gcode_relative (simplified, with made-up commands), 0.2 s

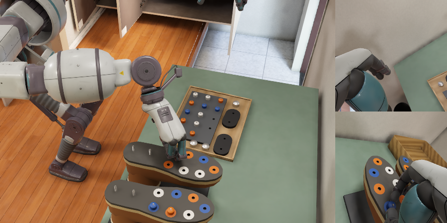R 732 -594 168, 1 0 -100, 65 -76 0, 5, tips 24 39 134, 27 74 136, 9 56 79. L 760 -24 346, 0 0 -100, -100 0 0, 119, tips 22 14 152, 30 -130 154, 6 -130 154. Base. Camera 921 -1332 1052, -19 70 -69, 97 26 0

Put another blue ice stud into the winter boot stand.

T1 G91 G1 X-0.1 Y0.5 Z0.0 A0.0 B0.0 C0.0 S7.8
T1 M100 (thumb) -0.4 -3.7 0.4
T1 M100 (index) -0.6 3.9 0.3
